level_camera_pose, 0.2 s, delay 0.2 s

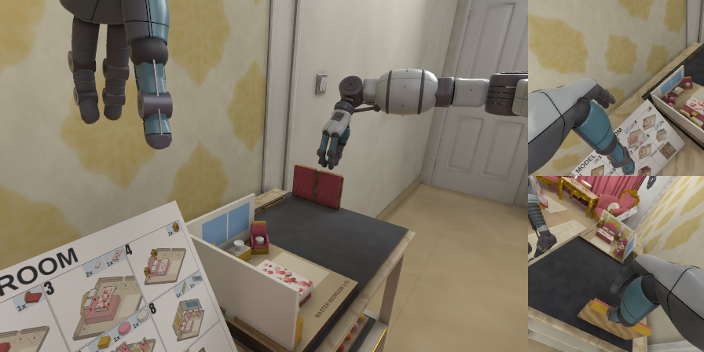R 239 309 1041, -4 100 -4, -63 -5 -78, 31, tips 22 33 153, 33 84 154, 9 84 154. L -133 59 326, 0 100 0, 65 0 -76, 119, tips 22 14 152, 30 -130 154, 6 -130 154. Base. Camera 1287, 2 34 94, 100 -5 0
R560577510496600496437495422031t500500500i500500500m500500500 L467515332500600500565500424119t500500500i500500500m500500500 B500500500

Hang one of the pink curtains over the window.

R560582511497600497438495421031
